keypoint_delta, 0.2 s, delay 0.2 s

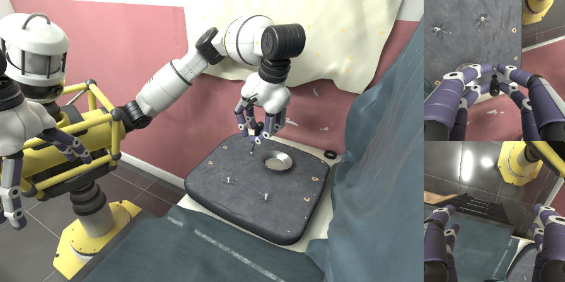R -446 455 445, 0 100 0, 24 0 97, 202, tips 29 -117 235, 29 116 235, -29 116 235, -29 -116 235. L 157 461 714, -7 97 24, -69 -23 69, 11, tips 29 19 235, 29 -18 235, -29 -22 235, -29 24 235. Camera 672, 0 58 82, 100 0 0

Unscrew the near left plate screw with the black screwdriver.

R500500500i500500500m500500500r500500500 L514508494490504481517497514t500500500i500500500m500548474r500450474
